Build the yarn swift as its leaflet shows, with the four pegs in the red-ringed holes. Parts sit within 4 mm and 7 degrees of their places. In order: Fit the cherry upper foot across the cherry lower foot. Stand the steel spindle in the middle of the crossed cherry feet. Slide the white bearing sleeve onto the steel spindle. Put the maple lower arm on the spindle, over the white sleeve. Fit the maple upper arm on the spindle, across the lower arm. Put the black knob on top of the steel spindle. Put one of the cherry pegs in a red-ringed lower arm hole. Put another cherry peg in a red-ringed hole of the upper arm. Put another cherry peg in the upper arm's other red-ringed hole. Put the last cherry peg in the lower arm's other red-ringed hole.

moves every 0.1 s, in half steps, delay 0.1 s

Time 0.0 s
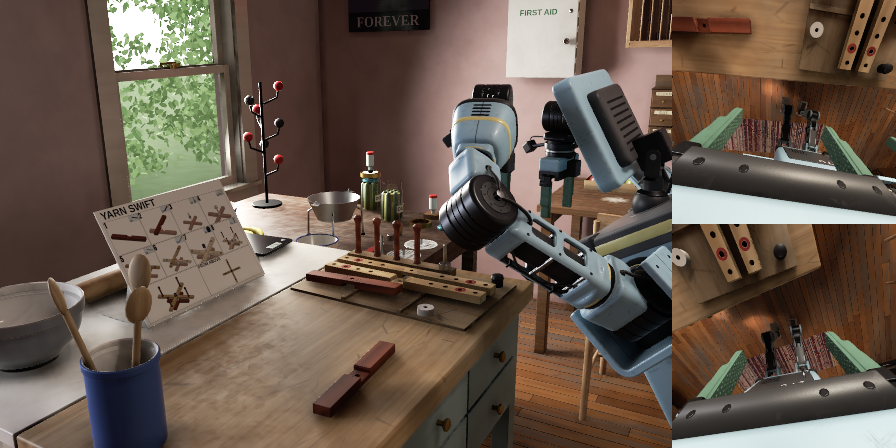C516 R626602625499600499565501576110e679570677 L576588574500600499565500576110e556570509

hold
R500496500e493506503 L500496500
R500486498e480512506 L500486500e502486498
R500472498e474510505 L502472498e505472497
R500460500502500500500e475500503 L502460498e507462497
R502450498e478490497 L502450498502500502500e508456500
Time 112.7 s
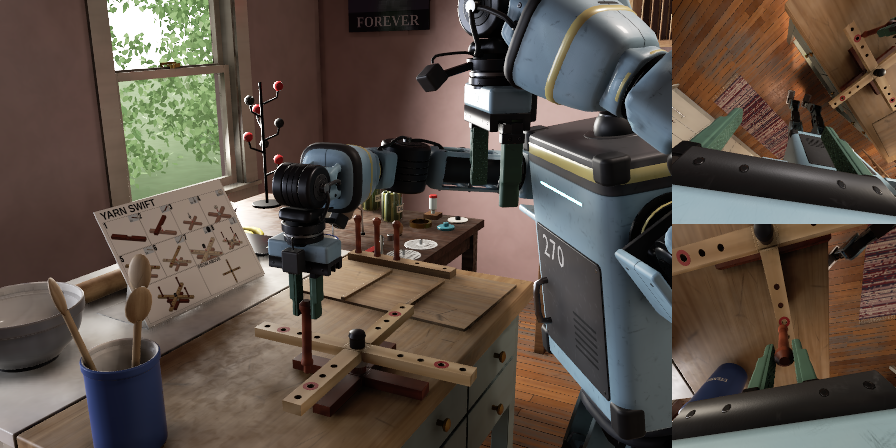C516 R486610504500600500588500452024e532561566 L548549450501600500492500600110e591529396

hold
R504510501
R506520501
R506524501
R504520501
R500514500
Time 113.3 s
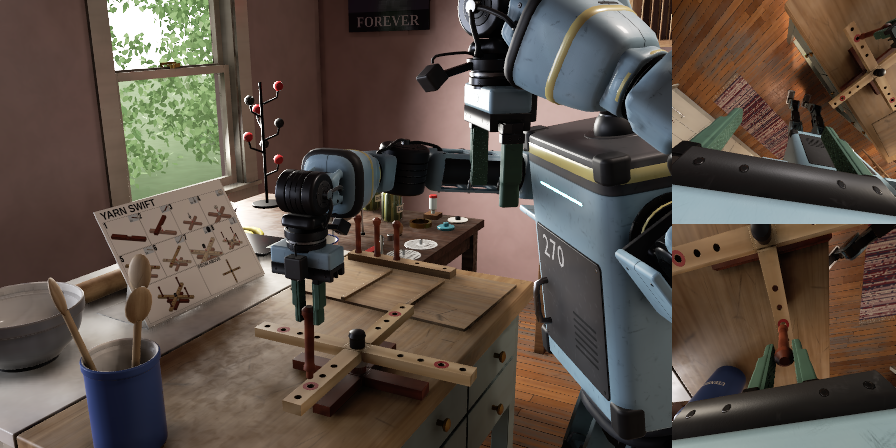C516 R487614504500600500588500452024e531563568 L548549450501600500492500600110e591529396

R500510500
hold
R500502500
hold
hold
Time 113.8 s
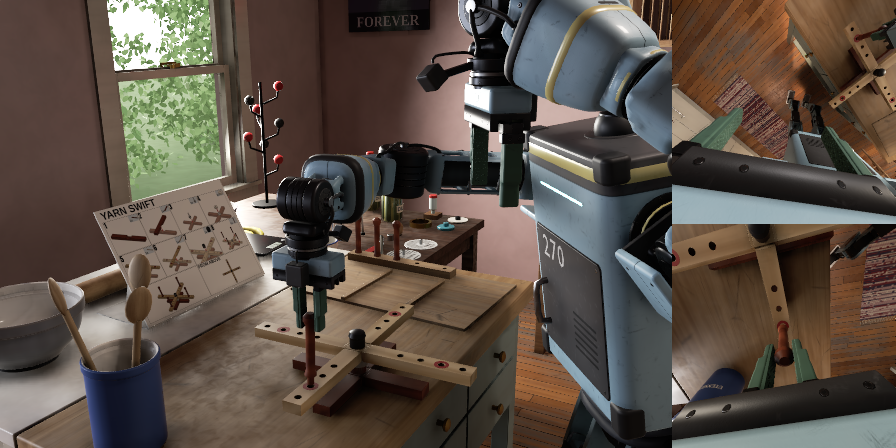C516 R487616504500600500588500452024e531564568 L548549450501600500492500600110e591529396

R500502500
R500504500
R500504500
R500504500
R500506500
R500506500
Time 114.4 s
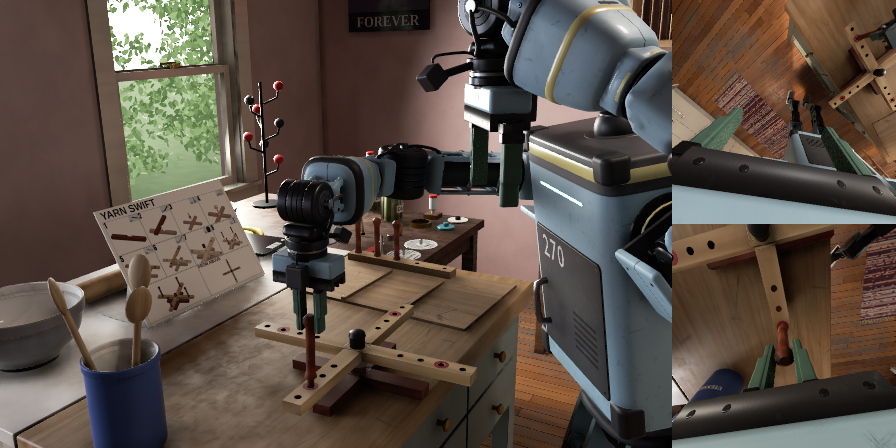C516 R487617504500600500588500452024e531564568 L548549450501600500492500600110e591529396

R500508500
R498510500
R496510499
R494510499
R496510499
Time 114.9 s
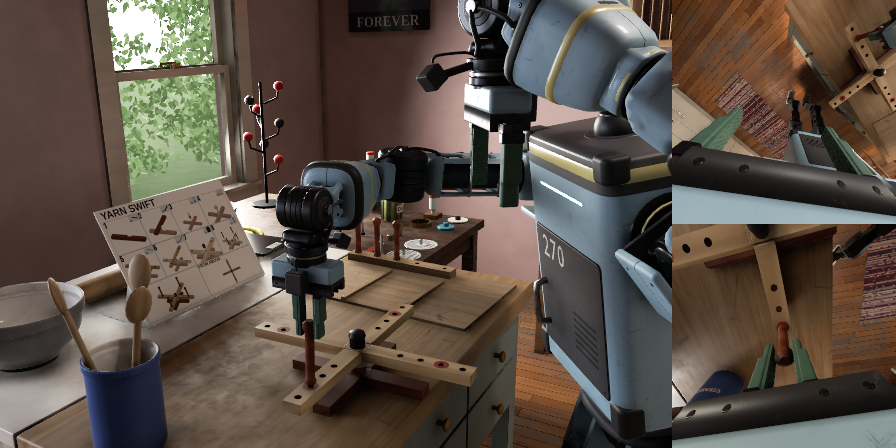C516 R487619504500600500588500452024e531566567 L548549450501600500492500600110e591529396

R498510500500500500509
R498506500
R500504500
R500502500
hold
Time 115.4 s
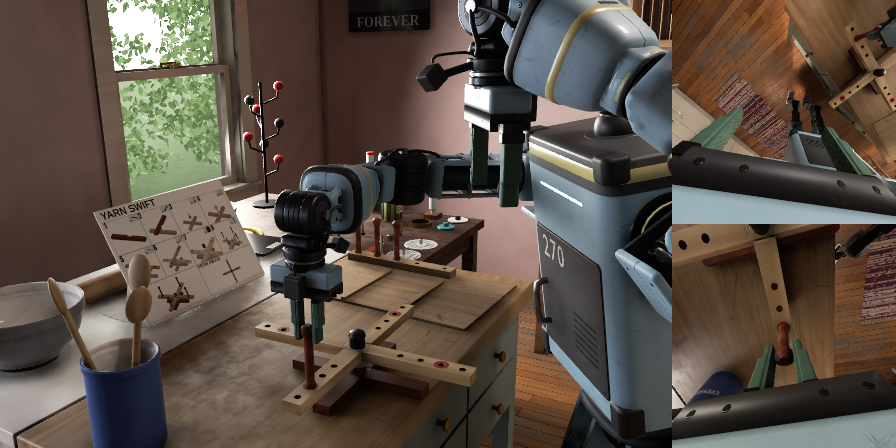C516 R486621504500600500588500452024e531567567 L548549450501600500492500600110e591529396

hold
hold
hold
hold
R500500500500500500523
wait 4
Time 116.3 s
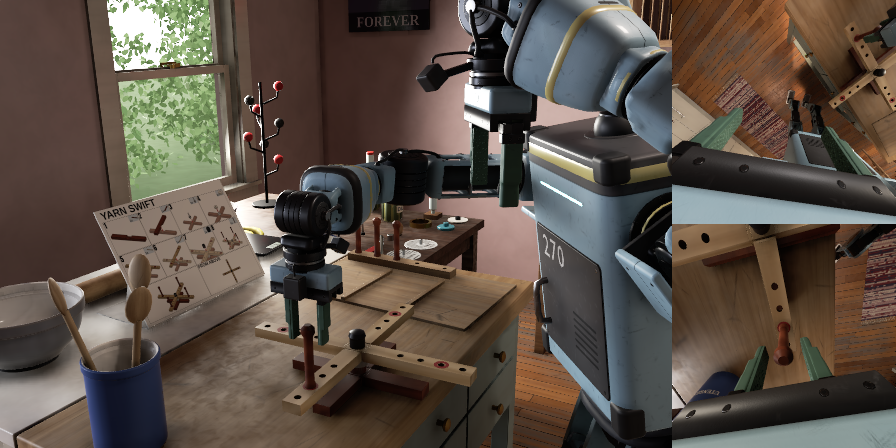C516 R486621504500600500588500452047e531567567 L548549450501600500492500600110e591529396

hold
hold
hold
hold
hold
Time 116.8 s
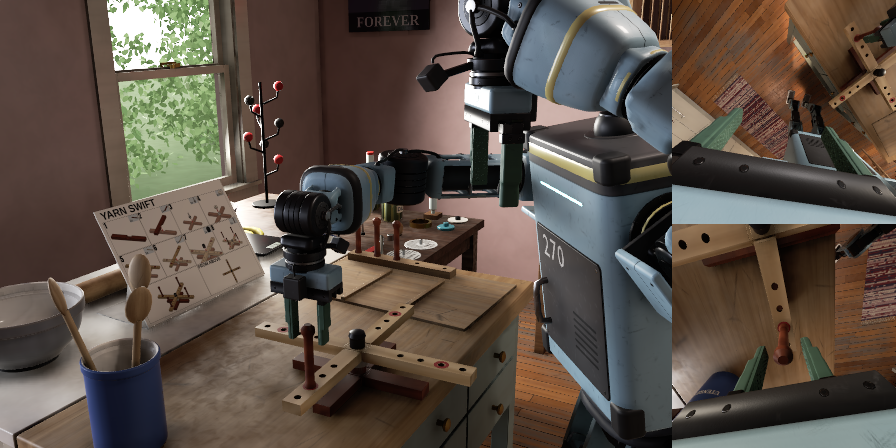C516 R486621504500600500588500452047e531567567 L548549450501600500492500600110e591529396

hold
R500490500
R500478500
R500466500
R502460502
R505462524
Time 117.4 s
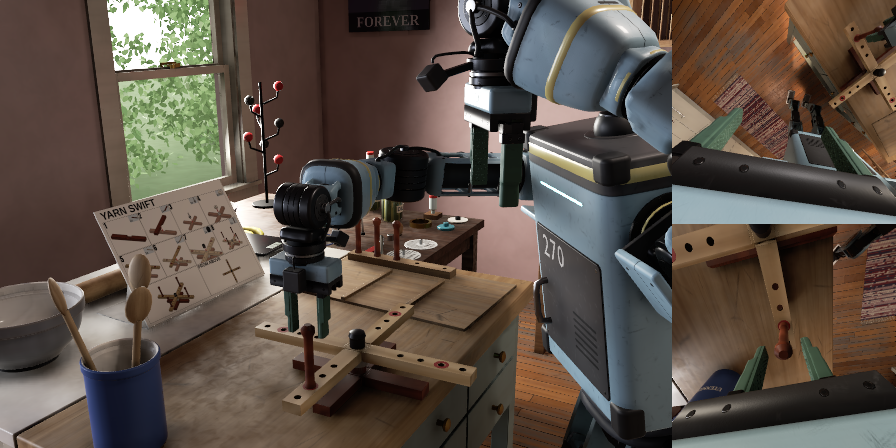C516 R486617504500600500588500452047e531565567 L548549450501600500492500600110e591529396

R510472549
R514482579
R519490596500498500500
R520494607500496498500
R522498607500492498500
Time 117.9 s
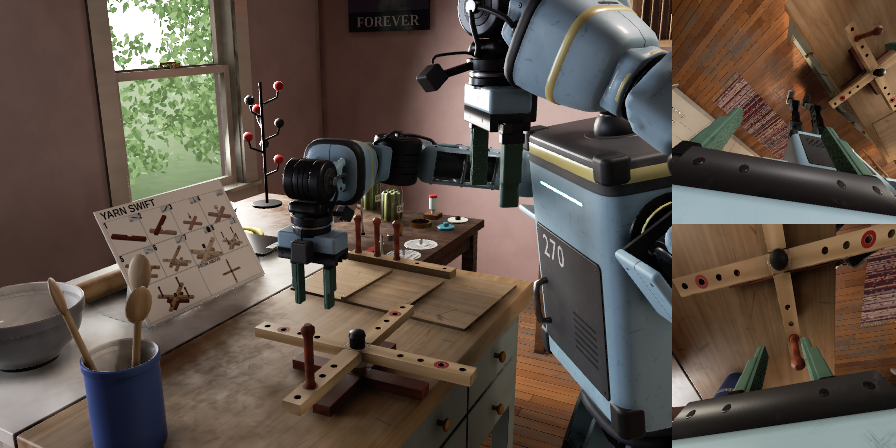C516 R489610519499600500588501452047e529561585 L548549450501600500492500600110e591529396

R522500607500490498500
R522500609500488498500
R520502608500484498500
R520504607500482500500e537500598
R522504607500480500500
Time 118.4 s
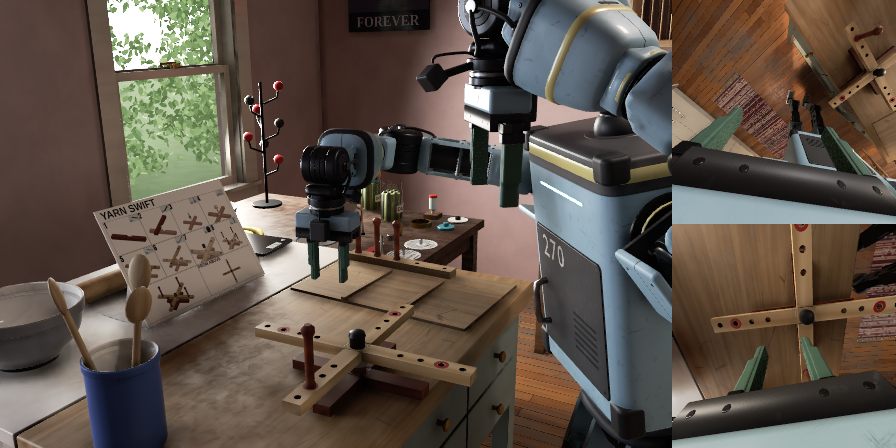C516 R495610551500600500593500463047e536561620 L548549450501600500492500600110e591529396

R522502607500480498500
R522504607500478498500
R520504607500478498500
R520502607500480498500
R520502607500480498500
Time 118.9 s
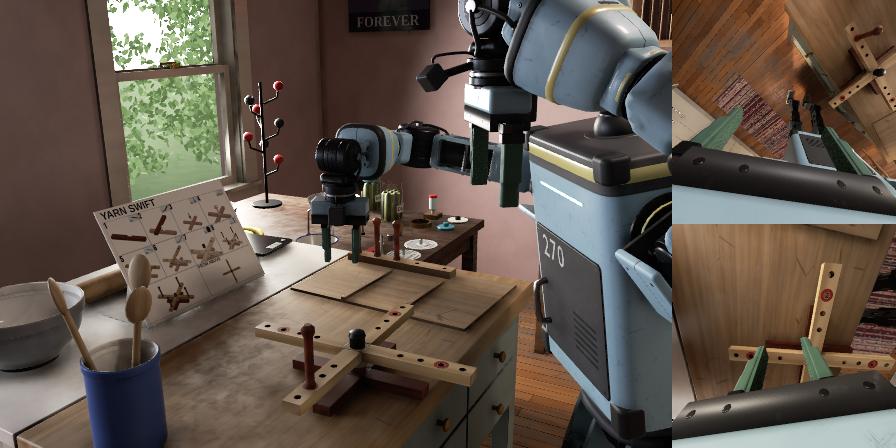C516 R501611577500600500598500480047e548563638 L548549450501600500492500600110e591529396

R520504607500478500500
R520504607500478500500e569506560
R520504607500480498500e569504551
R520502607500480498500
R520504607500478500500
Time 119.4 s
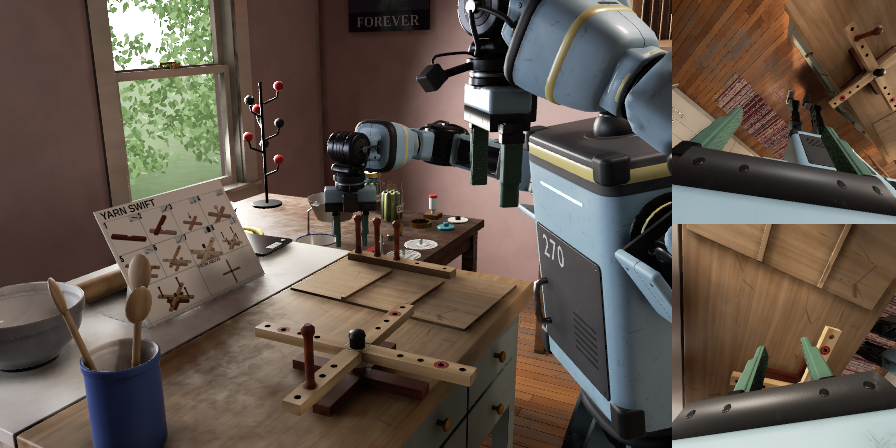C516 R507612609500600500600500502047e569566657 L548549450500600500492500600110e592528396

R522506607500478500500
R520502607502478500500
R520502607502478500500
R520504607500480498500
R520504607500480498500
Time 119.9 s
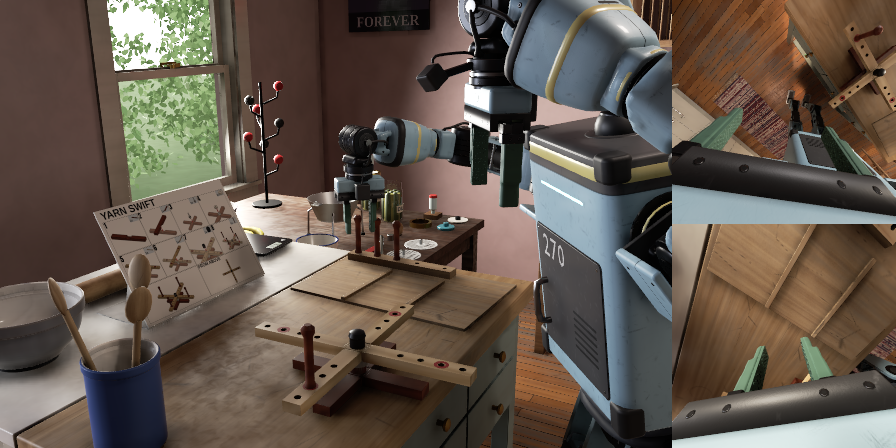C516 R512613638500600500598500522047e586570665 L548549450501600500492500600110e591529396

R520504607500480500500
R520504607500480500500
R520504607500482500500
R520504607502484500500
R520504607502488500500
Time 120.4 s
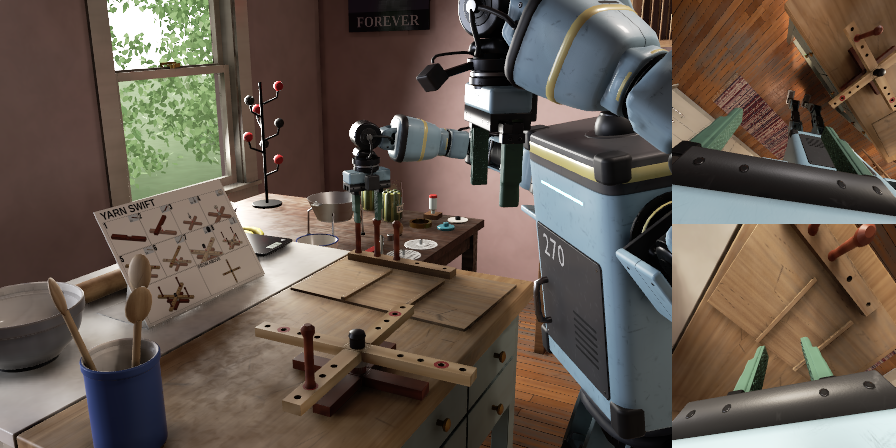C516 R518614667500600499592500538047e595571668 L548549450501600500492500600110e591529396

R520506607500490500500
R520510607
R521512605502496498500
R519514596
R515518585
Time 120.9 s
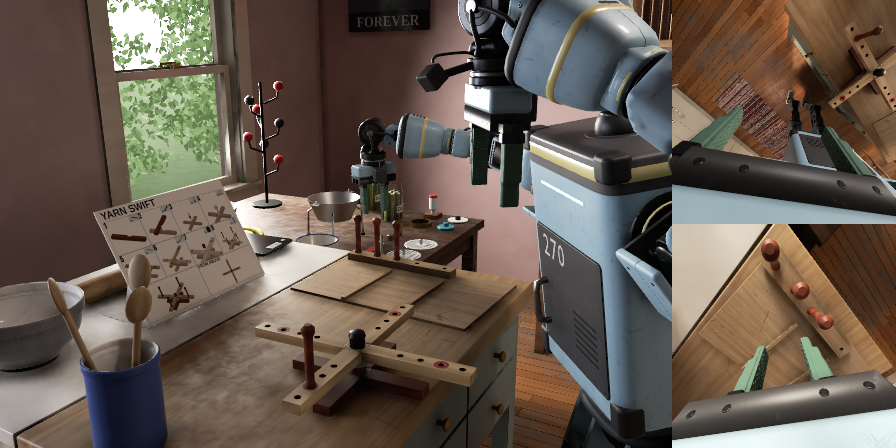C516 R524616695500600500590500544047e595571668 L548549450501600500492500600110e591529396

R511522566
R508522549
R504520528
R501516513
R499508504
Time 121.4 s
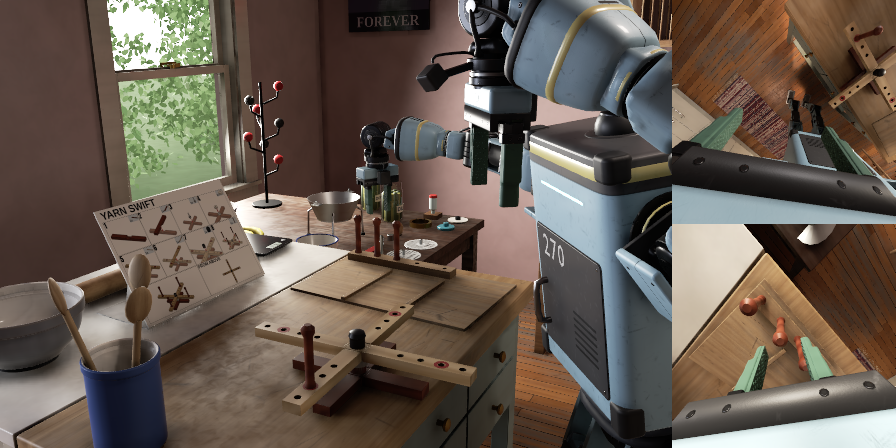C516 R526622709500600500590500545047e591572667 L548549450501600500492500600110e591529396

hold
hold
R494508499
R489516496
R491526496
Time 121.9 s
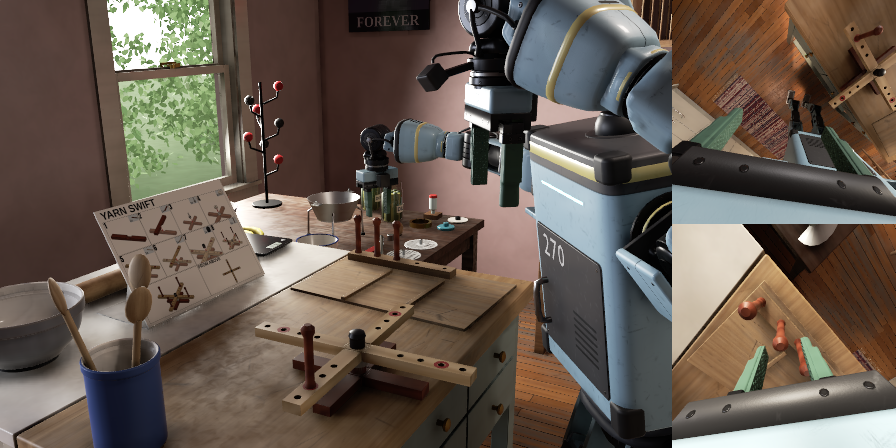C516 R525624709500600500590500544047e590572667 L548549450501600500492500600110e591529396

R494530499
R498530500
R500528500
R502520500
R500510500
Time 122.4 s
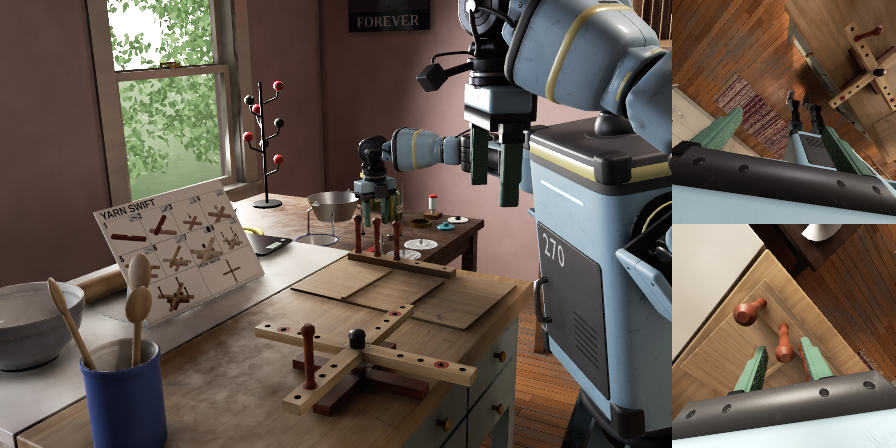C516 R525631709500600500590499544047e589574666 L548549450501600500492500600110e591529396

hold
hold
R500500500500500500460
R500500500500500500460
R500500500500500500460
hold
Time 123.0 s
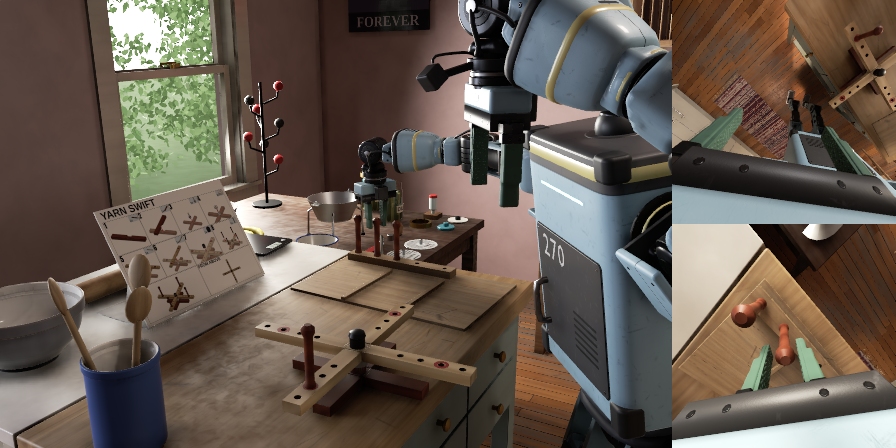C516 R524632709500600500590500544023e589574666 L548549450501600500492500600110e591529396

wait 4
R502500500
hold
hold
hold
R500490500500500500509
R500480502
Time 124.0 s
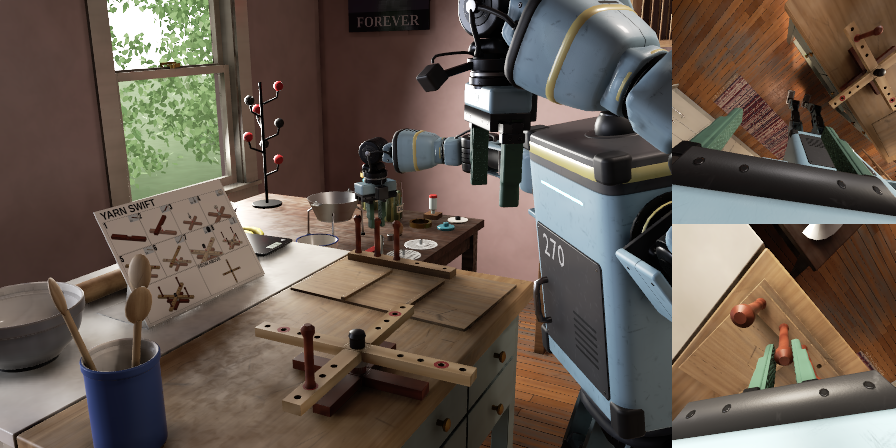C516 R525632709500600500590500544023e590574666 L548549450501600500492500600110e591529396

R500468500500500500509
R499460496500500500509
R502450482500500500509
R504442460500500500509
R509448430500498500509
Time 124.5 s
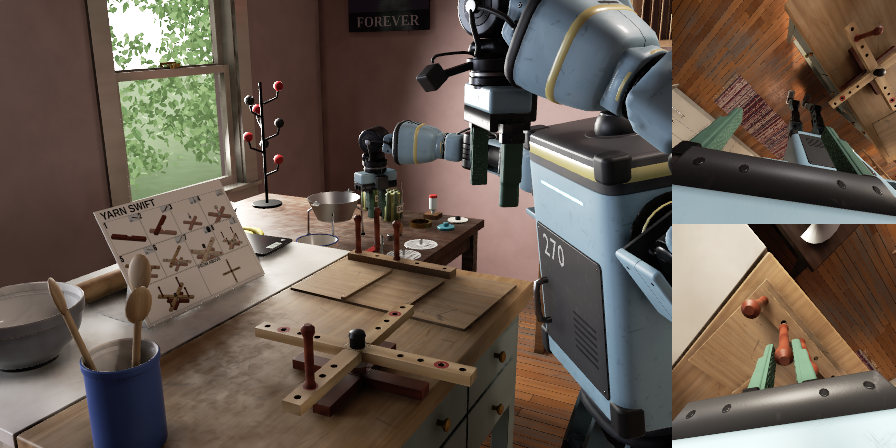C516 R525623707500600500590500544023e591572667 L548549450501600500492500600110e591529396

R510458406
R512470394498496500509
R511478390498494500500
R511484388498490500500
R512488386498488500500
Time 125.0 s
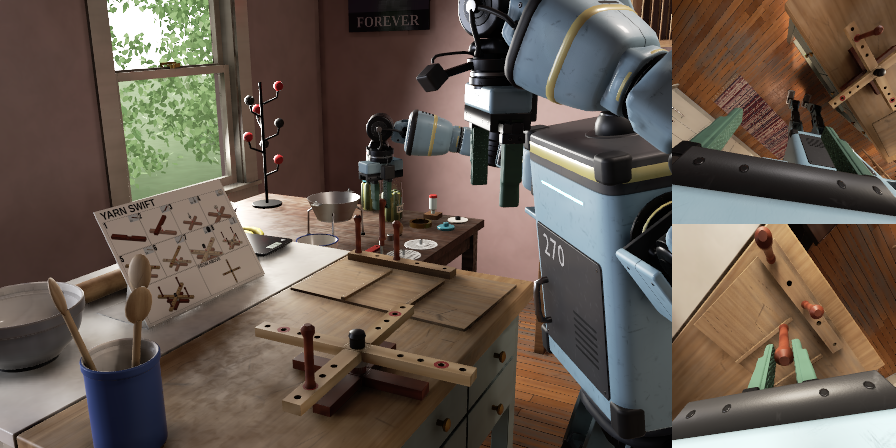C516 R527612683499600501588500547024e603571669 L548549450501600500492500600110e591529396

R512492386498488500500
R512494386496486499500
R512496386496486497500
R512496386498486500500
R512496386498484500500
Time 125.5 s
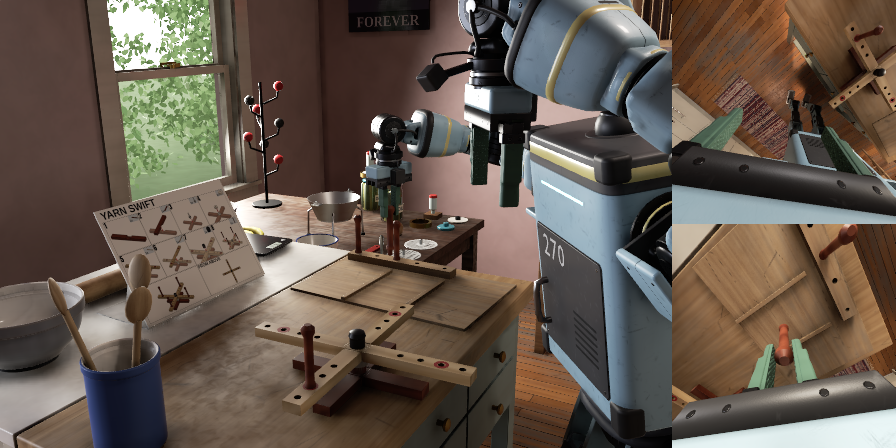C516 R531609653500600501582500557024e605571669 L548549450501600500492500600110e591529396

R512496386498484500500
R510496386498486500500
R512496386498486500500
R512494386498484498500e435492486
R511494388498484498500
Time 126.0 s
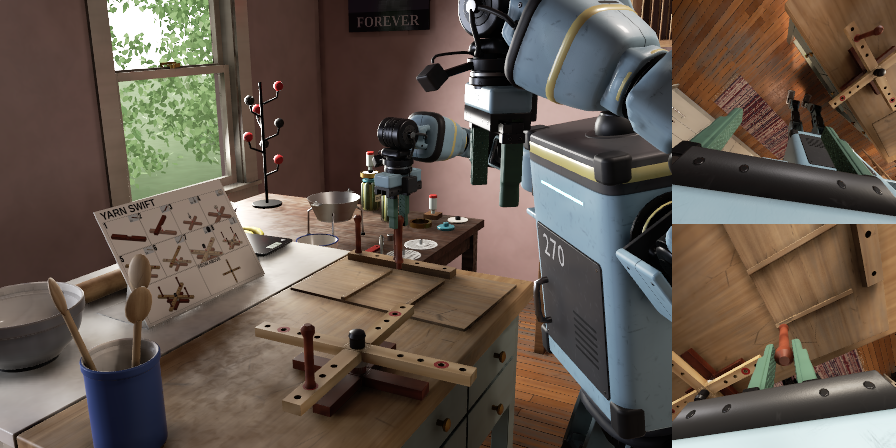C516 R534608620500600500572500569024e591570667 L548549450501600500492500600110e591529396

R511492388498486500500
R511496388498486500500
R511496388500484500500
R511496388500484500500e407482448
R511494388498486500500
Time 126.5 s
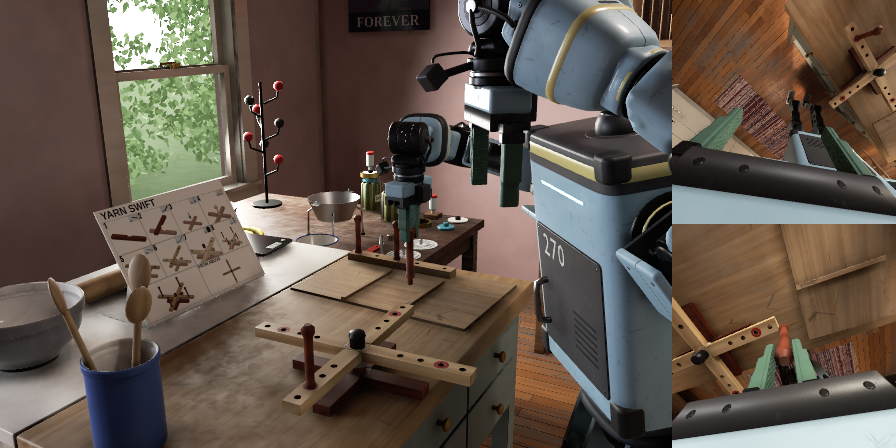C516 R537606590500600501562499579024e567567656 L548549450501600500492500600110e592528396

R511492390498486500500
R511496390498486500500
R511496388498488500500e417480409
R511496388500490500500
R511496390500492502500
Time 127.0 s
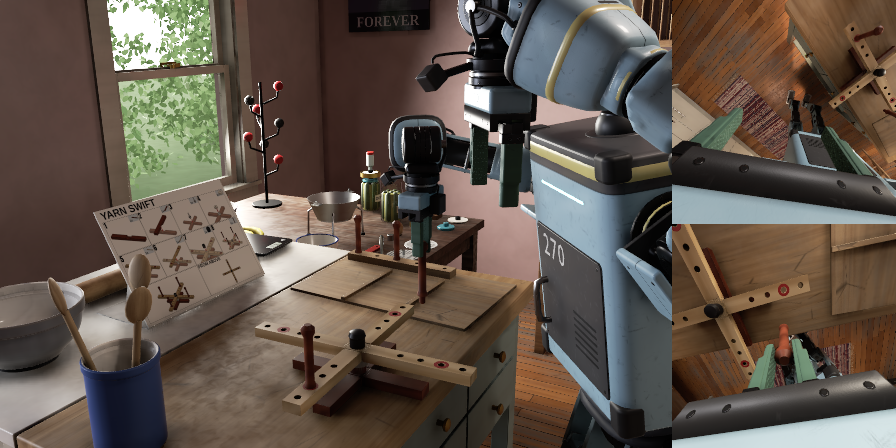C516 R541605559501600500552499586024e544562633 L548549450501600500492500600110e591529396

R511500390
R511504390498496500500
R509508398e465490396
R509510408
R507514428
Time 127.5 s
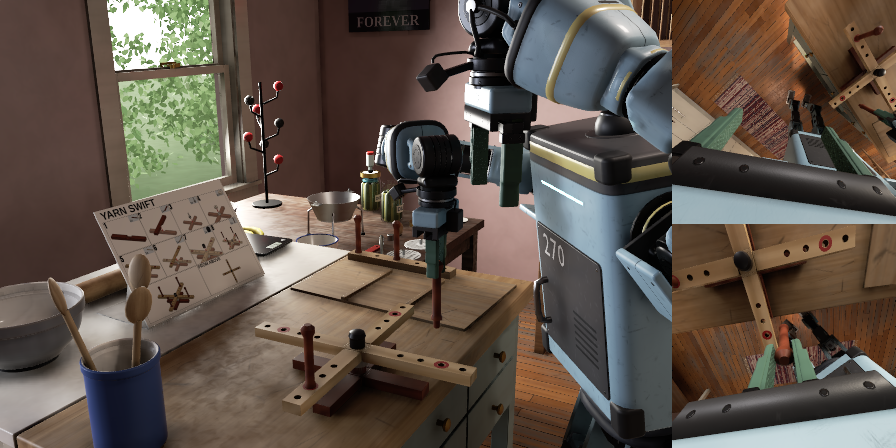C516 R544606530501600500548499588024e532559604 L548549450501600500492500600110e592528396

R507518446
R503518468
R501516486
R500510498
hold
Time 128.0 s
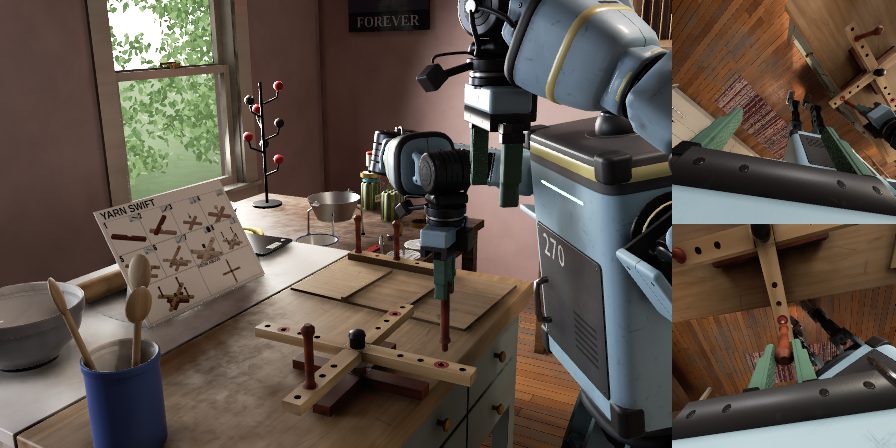C516 R545610520501600500548500587024e530561596 L548549450501600500492500600110e592529396

hold
hold
R494510501
R491520504
R491522504
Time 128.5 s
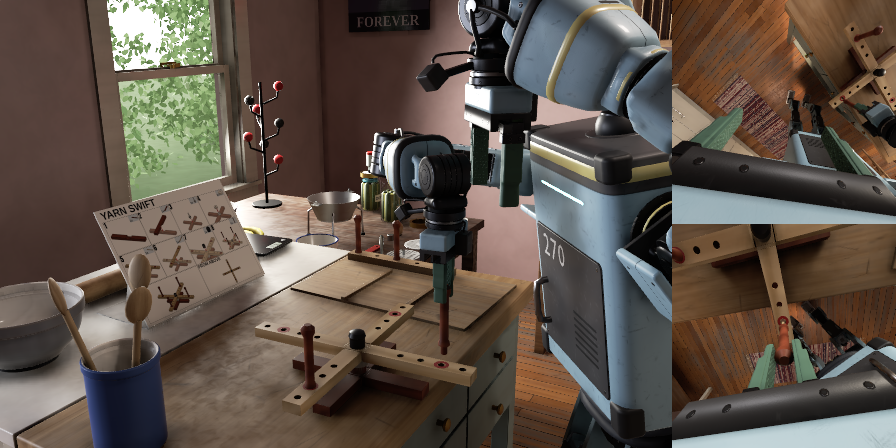C516 R544612520500600500548500588024e530562596 L548549450501600500492500600110e592528396

R496516501
R498512500
R500508500
hold
R500502500
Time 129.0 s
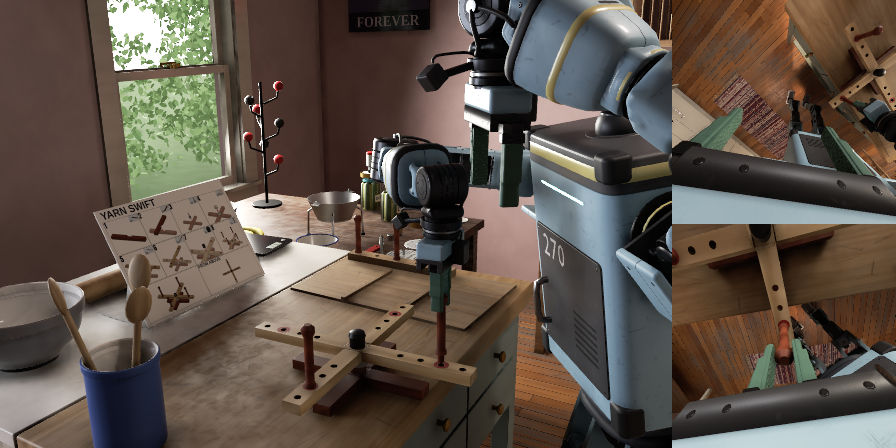C516 R543615521500600500548500587024e530564597 L548549450501600500492500600110e592529396

hold
hold
R502502500
R502504500
R502504500
R500504500
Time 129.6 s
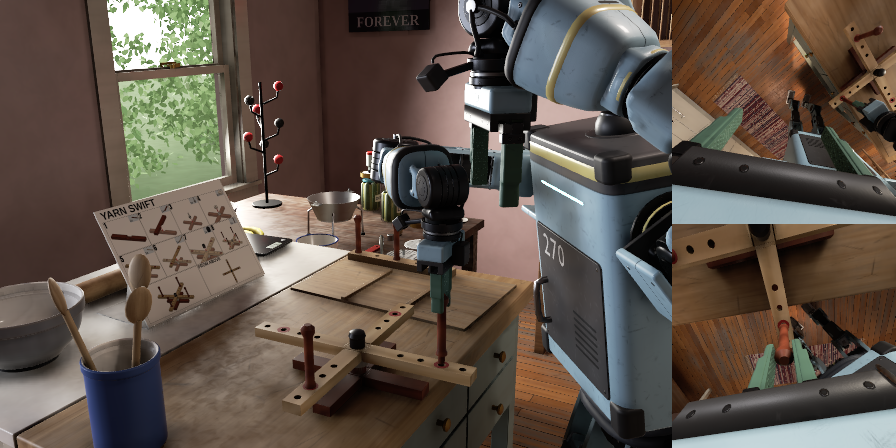C516 R543616521500600500548500588024e530565597 L548549450501600500492500600110e592529396

R500504500
R500506500
R500508498
R502510498
R502510498
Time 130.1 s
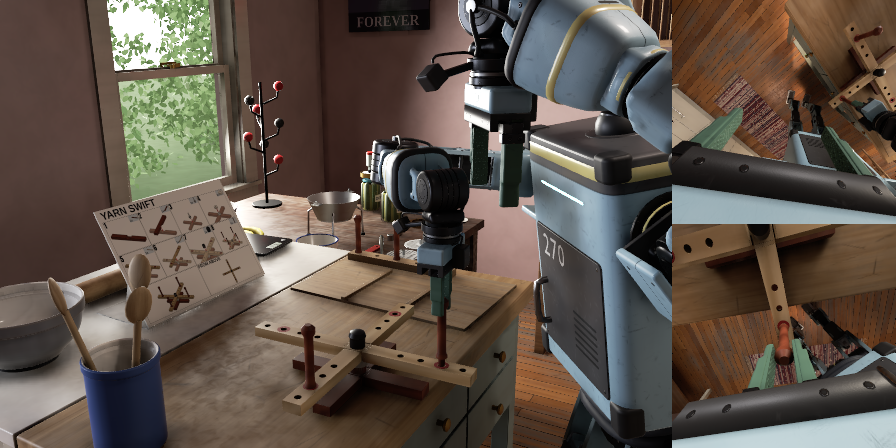C516 R543617521500600500548500587024e530565597 L548549450501600500492500600110e592529396

R502510498
R502512498
R500510498
R500506500500500500509
R500504500
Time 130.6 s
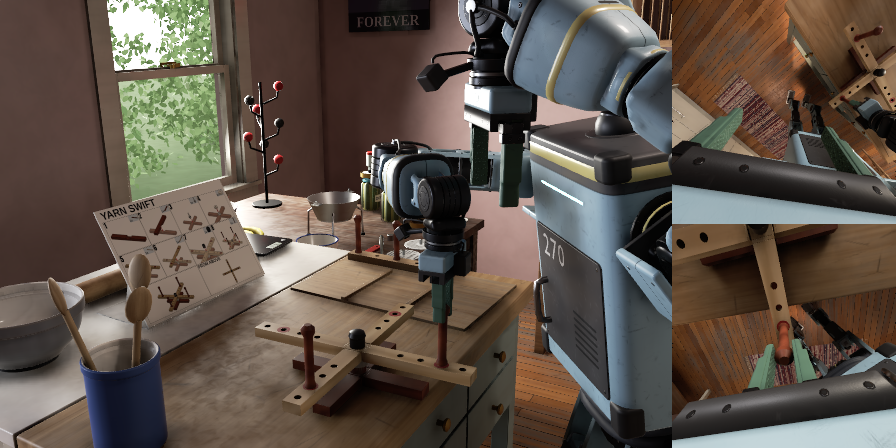C516 R544620520500600500548500587024e529567596 L548549450501600500492500600110e592529396

hold
hold
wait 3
R500500500500500500523
hold
hold
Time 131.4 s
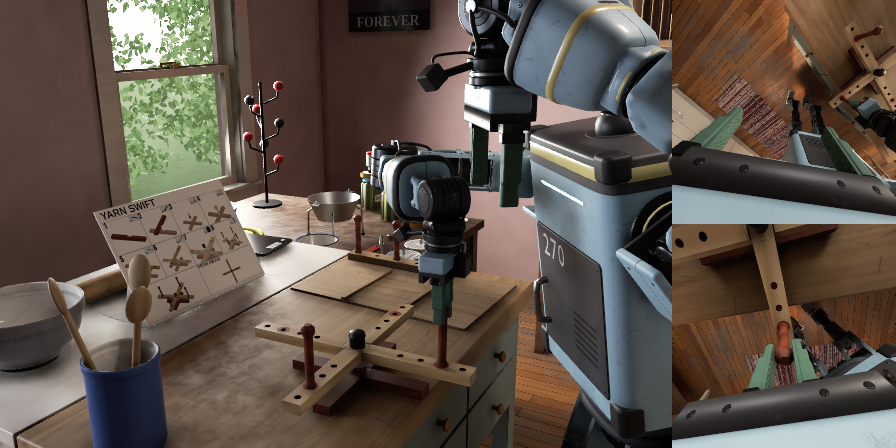C516 R544621520500600500549500587036e529567596 L548549450501600500492500600110e592529396

hold
hold
hold
hold
hold
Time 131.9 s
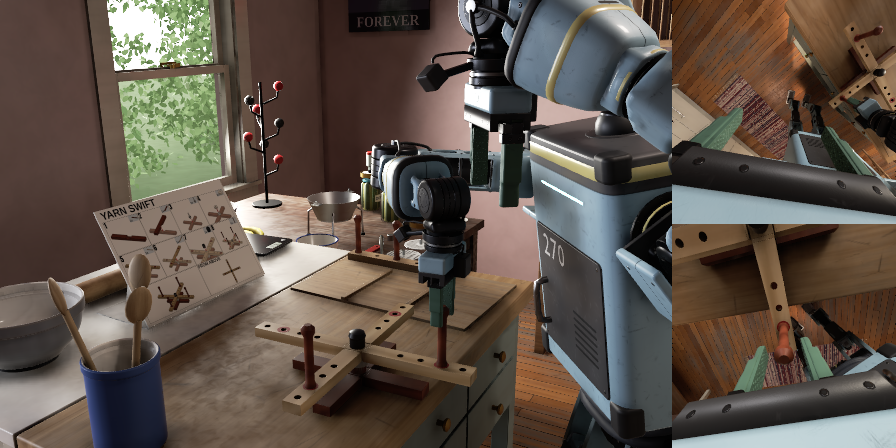C516 R544621520500600500549500587047e529567596 L548549450501600500492500600110e592529396

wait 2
R500490500
R500478500
R500466500
R500458502
R499450516
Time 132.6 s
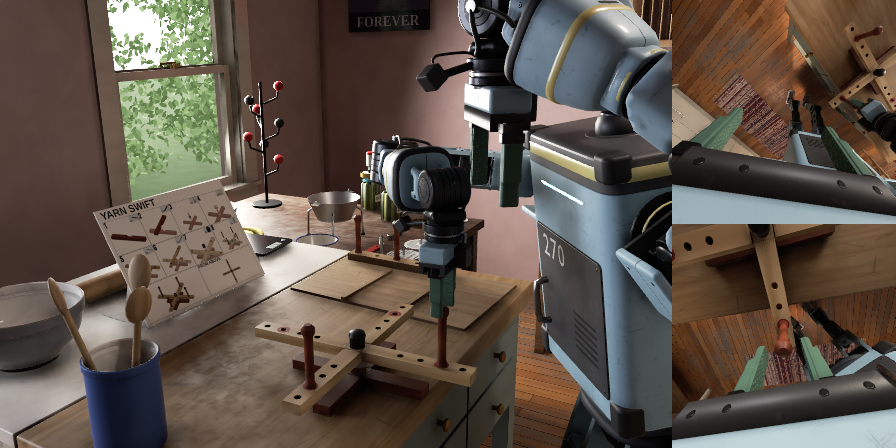C516 R544614520500600500548500587047e530564597 L548549450501600500492500600110e592529396

R498448536
R498458567500502500500
R497470591e526484591
R497482604500504500500
R496490605500506500500
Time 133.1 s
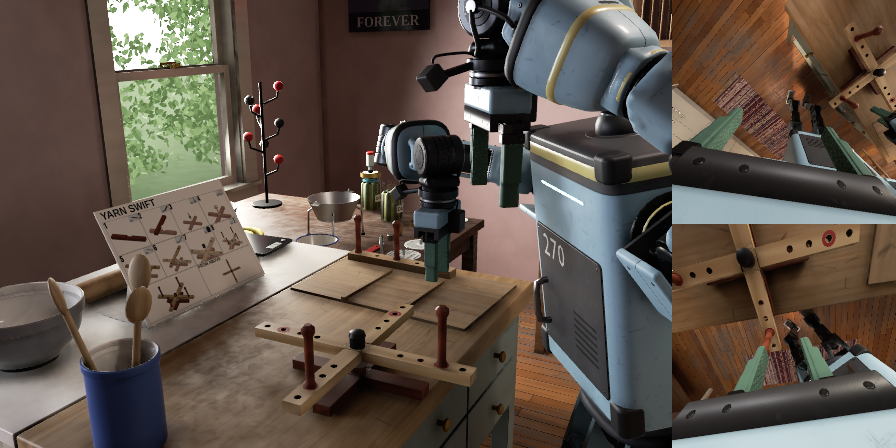C516 R543604539500600499550501587047e535559616 L548549450501600500492500600110e592528396

R496498607502508500500
R498502608502510498500
R498504606502514498500
R498506606500514500500e580512597
R496508605500514500500
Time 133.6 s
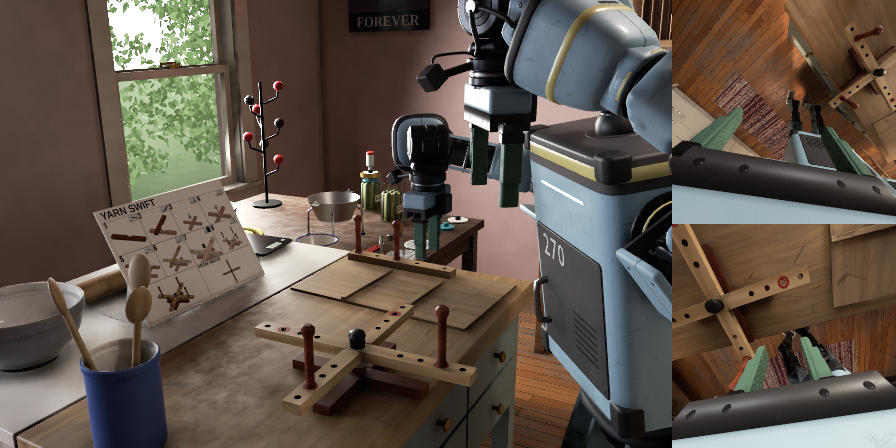C516 R542604565500600500558500582047e548563638 L548549450501600500492500600110e592529396

R496508605502514500500
R496508605502516500500
R496508605500516500500
R496508605500514498500
R496508607502514498500
